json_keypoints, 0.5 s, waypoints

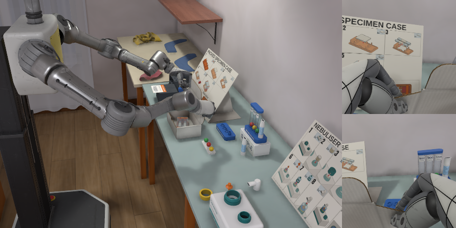R 767 -102 149, 5 66 -75, 100 -7 0, 0, tips 17 43 133, 19 57 135, 7 47 73, -11 44 64. L 742 146 149, 18 -64 -74, -96 -27 0, 0, tips 17 -42 134, 18 -56 135, 7 -47 69, -11 -45 61. Base. Camera 410 -1562 965, 12 87 -48, 99 -14 0
{"right": {"points": [760.9, -181.9, 238.9, 756.9, -101.4, 149.4, 776.8, -102.9, 149.4], "thumb": [17.4, 43.3, 133.5], "index": [19.4, 57.0, 135.0], "middle": [6.6, 47.0, 72.5], "ring": [-10.7, 43.9, 64.0]}, "left": {"points": [720.2, 223.0, 238.6, 732.3, 143.1, 149.4, 751.5, 148.5, 149.4], "thumb": [17.1, -42.0, 134.1], "index": [18.0, -55.5, 135.5], "middle": [6.7, -47.2, 69.4], "ring": [-10.7, -44.8, 61.4]}, "base": [0.0, 0.0, 0.000]}

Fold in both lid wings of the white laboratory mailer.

{"right": {"points": [732.5, -177.3, 238.9, 747.7, -97.9, 149.7, 766.7, -104.0, 149.8], "thumb": [19.1, 57.9, 128.0], "index": [20.8, 42.7, 129.1], "middle": [6.7, 48.0, 67.6], "ring": [-10.7, 46.0, 60.4]}, "left": {"points": [694.7, 213.3, 239.0, 724.5, 138.4, 149.6, 742.0, 148.1, 149.5], "thumb": [19.1, -58.9, 128.0], "index": [20.7, -38.9, 128.7], "middle": [6.7, -47.9, 68.3], "ring": [-10.7, -46.8, 60.4]}, "base": [-0.1, 0.1, 0.000]}
